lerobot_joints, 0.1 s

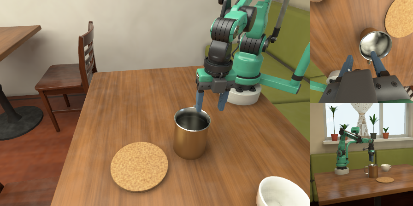R joints -3 9 112 0 90 -40, 317 16 147, 0 0 -100, 68 -74 0, 44. Camera 684 154 439, -61 -52 -60, -64 77 -2
{"j1.pos": -3.0, "j2.pos": 9.4, "j3.pos": 112.0, "j4.pos": -0.1, "j5.pos": 90.1, "j6.pos": -39.7, "grip.pos": 58}

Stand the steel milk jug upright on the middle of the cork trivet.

{"j1.pos": -3.5, "j2.pos": 11.3, "j3.pos": 117.0, "j4.pos": 0.0, "j5.pos": 90.2, "j6.pos": -39.2, "grip.pos": 58}
